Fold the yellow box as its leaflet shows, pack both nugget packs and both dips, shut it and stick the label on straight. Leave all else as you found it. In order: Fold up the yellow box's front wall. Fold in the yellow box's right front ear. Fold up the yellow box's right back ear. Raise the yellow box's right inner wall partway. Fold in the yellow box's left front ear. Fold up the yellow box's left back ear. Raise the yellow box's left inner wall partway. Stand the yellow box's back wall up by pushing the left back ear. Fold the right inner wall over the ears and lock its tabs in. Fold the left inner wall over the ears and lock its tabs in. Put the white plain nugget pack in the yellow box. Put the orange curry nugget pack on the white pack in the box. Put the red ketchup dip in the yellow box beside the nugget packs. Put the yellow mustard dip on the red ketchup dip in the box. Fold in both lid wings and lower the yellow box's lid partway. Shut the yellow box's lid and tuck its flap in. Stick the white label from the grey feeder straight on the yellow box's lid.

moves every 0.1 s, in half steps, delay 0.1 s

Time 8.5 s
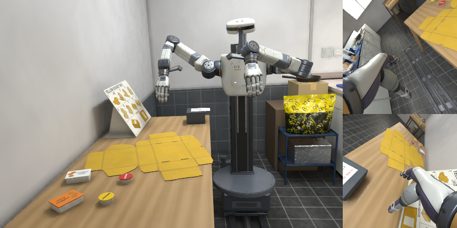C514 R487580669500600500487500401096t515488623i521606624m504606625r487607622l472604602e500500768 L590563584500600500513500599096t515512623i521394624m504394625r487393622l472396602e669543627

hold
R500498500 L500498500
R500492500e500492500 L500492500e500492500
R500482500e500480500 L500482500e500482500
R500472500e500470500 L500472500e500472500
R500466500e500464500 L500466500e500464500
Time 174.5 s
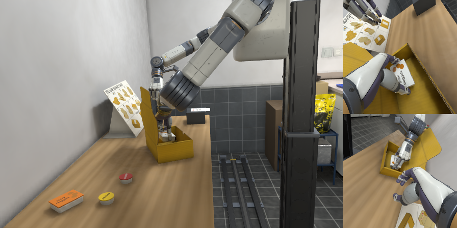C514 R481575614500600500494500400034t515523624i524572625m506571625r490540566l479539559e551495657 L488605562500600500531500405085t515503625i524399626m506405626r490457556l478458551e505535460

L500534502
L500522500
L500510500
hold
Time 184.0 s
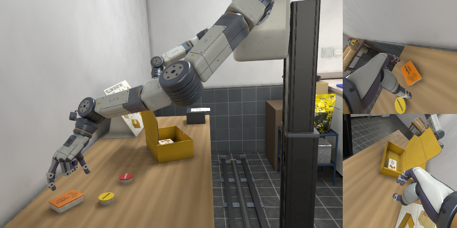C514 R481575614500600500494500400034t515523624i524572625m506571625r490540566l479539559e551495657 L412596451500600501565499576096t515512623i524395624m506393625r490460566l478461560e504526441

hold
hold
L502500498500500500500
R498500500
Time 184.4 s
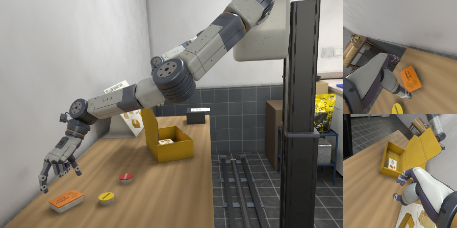C514 R481575614500600500494500400034t515523624i524572625m506571625r490540566l479539559e551495657 L409597450500600500562500579096t515512623i524395624m506393625r490460566l478461560e502525445

hold
hold
hold
L502498500
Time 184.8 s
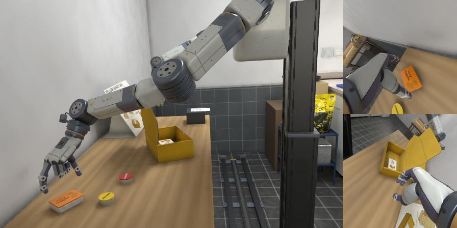C514 R481575614500600500494500400034t515523624i524572625m506571625r490540566l479539559e551495657 L409597450500600500561500579096t515512623i524395624m506393625r490460566l478461560e502525445

hold
hold
hold
hold
hold
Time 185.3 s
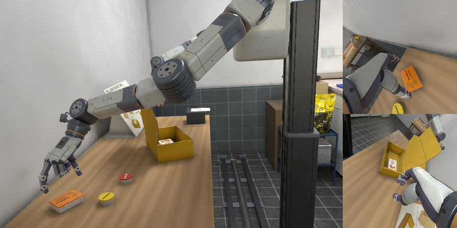C514 R481575614500600500494500400034t515523624i524572625m506571625r490540566l479539559e551495657 L409597450500600500562500579096t515512623i524395624m506393625r490460566l478461560e502525444

L500538502500502500500
L500574502500504500500
L500582504
L498562502
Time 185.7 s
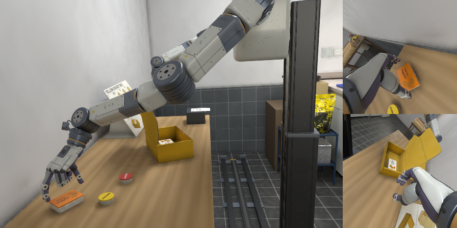C514 R481575614500600500494500400034t515523624i524572625m506571625r490540566l479539559e551495657 L410606450500600500563500578096t515512623i524395624m506393625r490460566l478461560e501527449

L500540500
L502524500
L502512500
hold
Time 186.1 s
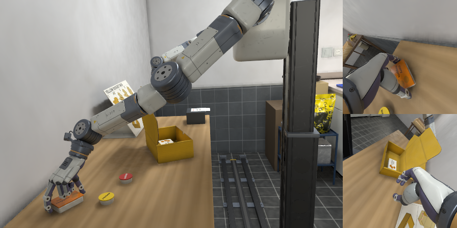C514 R481575614500600500494500400034t515523624i524572625m506571625r490540566l479539559e551495657 L410614450500600500563500578096t515512623i524395624m506393625r490460566l478461560e499528457

hold
hold
Lt500490502i500508501m500505500
hold
Lt500491501i500507501m500505500
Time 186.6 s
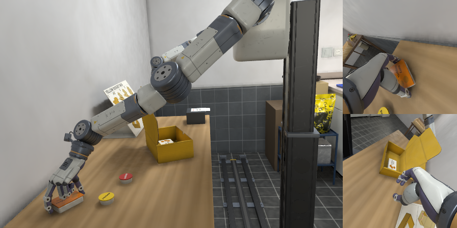C514 R481575614500600500494500400034t515523624i524572625m506571625r490540566l479539559e551495657 L409614450500600500563500578094t515507624i524400625m506396625r490460566l478461560e499528458

Lt500495500i500505500m500505500
Lt500501500i500501500m500505500
Lt500502500i500499500m500505500
Lm500505500
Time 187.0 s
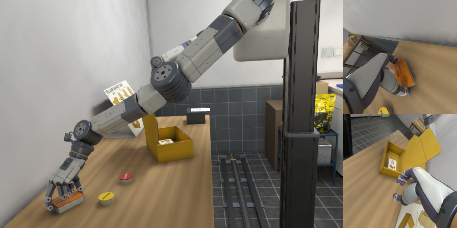C514 R481575614500600500494500400034t515523624i524572625m506571625r490540566l479539559e551495657 L410614450500600500563500578086t515504624i524403625m506403625r490460566l478461560e499528458

Lm500505500
Lt500499500i500501500m500501500
Lt500493501i500503501m500501500
Lt500487502i499506501m500504500r500500497l501500498
Lt500485502i499507501m500507500
Lr500500497l501499497
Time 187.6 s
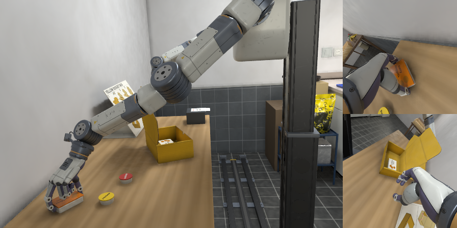C514 R481575614500600500494500400034t515523624i524572625m506571625r490540566l479539559e551495657 L410614450500600500563500578083t515503625i524404626m506405625r490460565l479461559e499528458

Lt500488501m500508500r500500497
Lr500500497l501500498
Li500506501r500500497l500500498
hold
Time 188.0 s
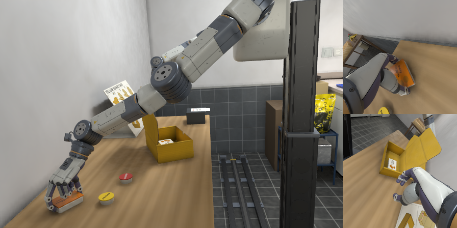C514 R481575614500600500494500400034t515523624i524572625m506571625r490540566l479539559e551495657 L410614450500600500563500578082t515502625i524404626m506406625r490460560l479460555e499528458

Lr500499497l500500498
L500492500
L500480500r500499498l500499498
L500458498
L502436498
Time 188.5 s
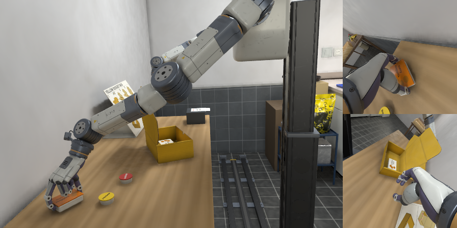C514 R481575614500600500494500400034t515523624i524572625m506571625r490540566l479539559e551495657 L409612450500600500563500578082t515502625i524404626m506406625r491459558l479460553e500528456

L523440510500510500500r499499499l500499499
L559464526500524500500e551506407
L588482538500534500500
L601484542502538500500
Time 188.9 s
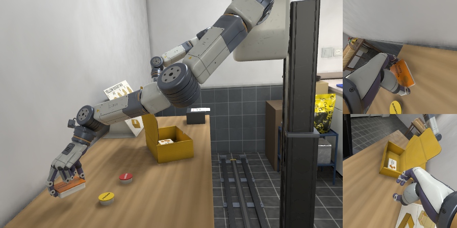C514 R481575614500600500494500400034t515523624i524572625m506571625r490540566l479539559e551495657 L415602453500600500569501573082t515502625i524404626m506406625r490458556l478459552e506528441

L603486544502540498500
L605486546502540498500
L603486548500540498500e548478435
L603484548500540498500e542472442
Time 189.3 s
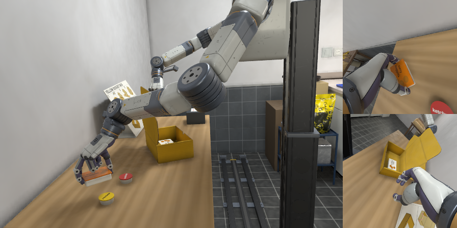C514 R481575614500600500494500400034t515523624i524572625m506571625r490540566l479539559e551495657 L435598461500600500586500552082t515502625i524404626m506406625r490458556l478458551e520528424

L603484546502542500500e539472448
L605486546502542500500e538472454
L605486546502540498500
L601484544500540498500
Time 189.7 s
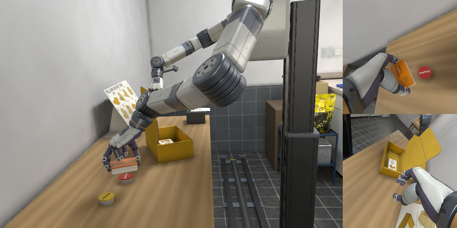C514 R481575614500600500494500400034t515523624i524572625m506571625r490540566l479539559e551495657 L457595471499600500597501525082t515502625i524404626m506406625r490458556l478458551e528522413

L601484544500540500500
L603484546500540500500
L603484548502540498500
L603484548502540498500
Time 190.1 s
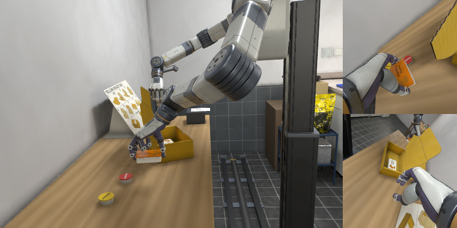C514 R481575614500600500494500400034t515523624i524572625m506571625r490540566l479539559e551495657 L478592481499600500600501497082t515502625i524404626m506406625r490458556l478458551e534518407

L598484553500540500500e511496493
L590486561500540500500e504508504
L576486575500540498500e498528518
L559488591500540498500e487546535
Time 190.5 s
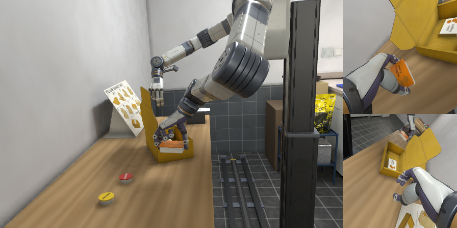C514 R481575614500600500494500400034t515523624i524572625m506571625r490540566l479539559e551495657 L498589492499600500595501468082t515502625i524404626m506406625r490458556l478458551e537517405

L534490601500538500500e473556553
L511494607502538500500
L491500609502540498500
L477504609500540498500
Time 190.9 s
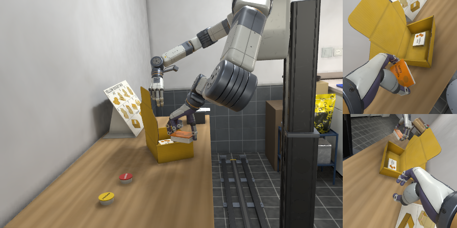C514 R481575614500600500494500400034t515523624i524572625m506571625r490540566l479539559e551495657 L506587512500600500582500443082t515502625i524404626m506406625r490458556l478458551e533528415

L464504608500540500500
L460504606500540500500
L458504605502538500500e428504585
L460506602502538500500
